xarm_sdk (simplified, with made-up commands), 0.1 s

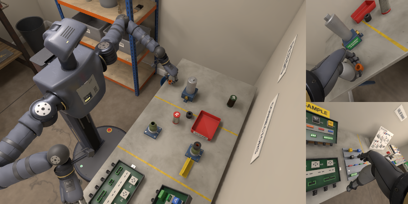R 402 -401 237, 0 0 -100, 77 -64 0, 96, tips 15 -12 123, 21 106 124, 4 106 125, -13 107 122, -28 104 102. L 355 486 28, -1 0 -100, -100 8 1, 19, tips 15 -29 124, 24 -64 125, 6 -63 125, -10 -40 60, -21 -39 54. Base. Camera 738 -434 1141, -29 51 -81, 87 50 0
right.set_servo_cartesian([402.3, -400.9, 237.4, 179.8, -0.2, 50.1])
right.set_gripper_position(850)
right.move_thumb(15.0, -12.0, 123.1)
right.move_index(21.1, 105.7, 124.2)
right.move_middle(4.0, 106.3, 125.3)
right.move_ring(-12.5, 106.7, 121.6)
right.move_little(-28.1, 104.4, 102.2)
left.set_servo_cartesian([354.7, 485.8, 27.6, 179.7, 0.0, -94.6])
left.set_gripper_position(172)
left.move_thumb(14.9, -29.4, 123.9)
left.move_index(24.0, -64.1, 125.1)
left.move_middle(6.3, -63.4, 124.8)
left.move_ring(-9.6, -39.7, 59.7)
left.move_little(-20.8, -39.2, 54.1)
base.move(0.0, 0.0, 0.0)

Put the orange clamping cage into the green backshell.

right.set_servo_cartesian([402.4, -401.0, 237.3, 179.8, -0.2, 50.1])
left.set_servo_cartesian([354.6, 485.2, 37.2, 179.7, 0.0, -94.6])
left.set_gripper_position(42)
left.move_thumb(17.9, -47.9, 118.4)
left.move_index(22.6, -54.9, 122.3)
left.move_middle(6.0, -55.3, 121.7)
left.move_ring(-9.6, -40.3, 57.9)
left.move_little(-20.8, -39.7, 52.1)
base.move(-0.1, 0.0, 0.0)
